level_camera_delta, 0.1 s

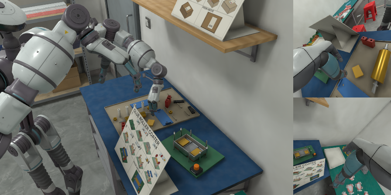R -125 473 809, 0 100 1, 93 0 -38, 119, tips 21 -14 152, 30 130 154, 6 130 155. L -14 994 1328, 1 100 -1, 22 1 97, 22, tips 21 -28 153, 22 -87 155, 8 -54 93. Base. Camera 1118, -3 56 83, 100 6 0

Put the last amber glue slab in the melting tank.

R500500500 L491514514501506501499t500500500i499500500m500500500 B500500500
